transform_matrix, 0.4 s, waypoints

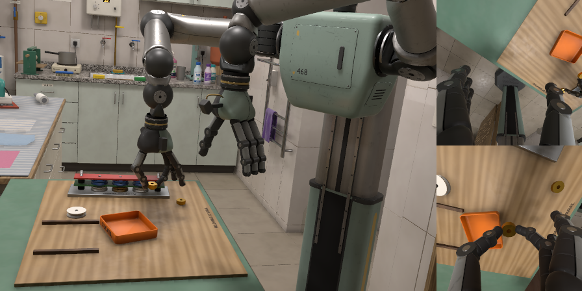R 507 -233 116, 0 -1 -100, -97 22 -1, 21, tips 0 -21 144, 23 78 145, 0 18 146, -23 78 145. L 542 63 263, 0 0 -100, 0 -100 0, 126, tips 0 76 145, 23 -74 147, 0 -74 147, -23 -74 147. Base. Camera 1247 709 527, -70 -67 -24, -71 70 9
right matrix: -0.223 -0.975 0.004 0.507 -0.975 0.223 -0.009 -0.233 0.008 -0.006 -1.000 0.116; gripper: 0.021; thumb: 0.000 -0.021 0.144; index: 0.023 0.078 0.145; middle: 0.000 0.018 0.146; ring: -0.023 0.078 0.145
left matrix: 1.000 0.000 -0.002 0.542 0.000 -1.000 0.002 0.063 -0.002 -0.002 -1.000 0.263; gripper: 0.126; thumb: 0.000 0.076 0.145; index: 0.023 -0.074 0.147; middle: 0.000 -0.074 0.147; ring: -0.023 -0.074 0.147
base: 0.000 0.000 0.000

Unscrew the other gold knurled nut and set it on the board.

right matrix: -0.781 -0.624 0.006 0.494 -0.624 0.781 -0.010 -0.164 0.002 -0.012 -1.000 0.062; gripper: 0.006; thumb: 0.000 -0.011 0.141; middle: 0.000 0.002 0.140
left matrix: 1.000 0.000 -0.001 0.542 0.000 -1.000 0.001 0.064 -0.001 -0.001 -1.000 0.263
